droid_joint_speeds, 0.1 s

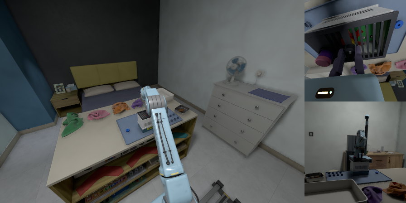R joints 17 51 -3 58 -21 84 -42, 684 -210 187, 0 0 -100, 3 100 0, 25. Torso joints 516. Base. Camera 18 138 729, 74 -44 -50, -51 -86 0

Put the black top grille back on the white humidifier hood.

[0.00, 0.03, 0.01, 0.04, 0.03, -0.09, 0.03, 1.00, 0.000, 0.000, 0.000, 0.00]
